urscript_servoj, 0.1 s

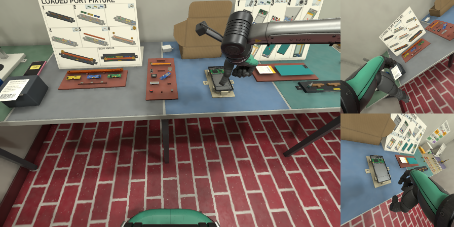R joints 115 42 -114 106 -117 86 -69, 549 -201 142, 0 0 -100, 71 -71 0, 24, tips 17 20 106, 16 73 108, 6 44 74, -10 40 66, -21 39 59. L joints 74 112 -45 113 103 -71 8, 393 471 334, 0 0 -100, -100 0 0, 96, tips 15 12 123, 21 -106 124, 4 -103 125, -13 -105 122, -28 -104 102. Torso joints 230. Base. Head 0 45. Camera 141 0 492, 60 0 -80, 0 -100 0
servoj([1.9997, 0.7329, -1.9977, 1.8420, -2.0449, 1.5032, -1.2059]) # right
rq_move(192) # right
set_thumb([0.017, 0.020, 0.106]) # right
set_index([0.016, 0.073, 0.108]) # right
set_middle([0.006, 0.044, 0.074]) # right
set_ring([-0.010, 0.040, 0.066]) # right
set_little([-0.021, 0.039, 0.059]) # right
servoj([1.2976, 1.9517, -0.7767, 1.9771, 1.7974, -1.2355, 0.1358]) # left
rq_move(0) # left
set_thumb([0.015, 0.012, 0.123]) # left
set_index([0.021, -0.106, 0.124]) # left
set_middle([0.004, -0.103, 0.125]) # left
set_ring([-0.013, -0.105, 0.122]) # left
set_little([-0.028, -0.104, 0.102]) # left
set_torso([0.230])
set_base([0.000, 0.000, 0.0000])
set_head([0.0005, 0.7852])

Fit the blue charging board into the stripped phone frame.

set_index([0.016, 0.074, 0.108]) # right
rq_move(55) # left
set_index([0.016, -0.106, 0.124]) # left
set_middle([0.005, -0.048, 0.090]) # left
set_ring([-0.011, -0.042, 0.093]) # left
set_little([-0.023, -0.052, 0.100]) # left
set_head([0.0008, 0.7830])
